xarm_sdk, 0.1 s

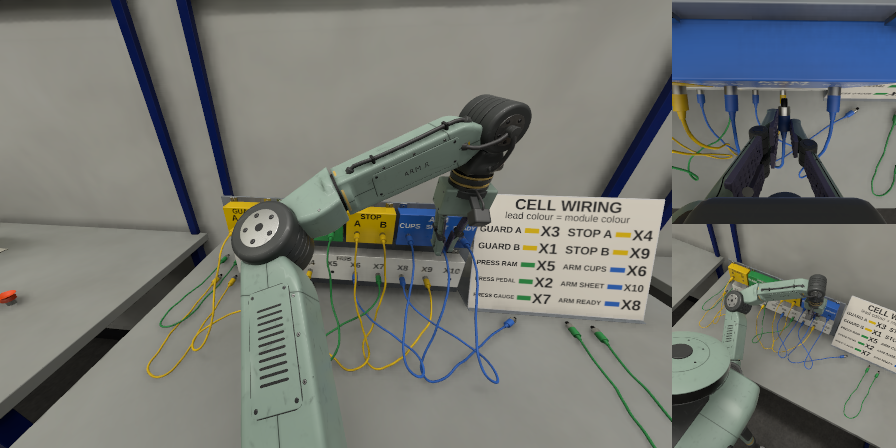R 683 -172 221, 21 0 -98, 2 -100 1, 14. Base. Camera 247 11 482, 88 10 -46, 12 -99 0
arm.set_servo_cartesian([682.8, -172.5, 220.8, 179.6, -12.1, 1.5])
arm.set_gripper_position(98)
base.move(0.0, 0.0, 0.0)

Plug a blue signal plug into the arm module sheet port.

arm.set_servo_cartesian([682.7, -171.5, 218.8, 180.1, -11.6, 1.4])
arm.set_gripper_position(1)
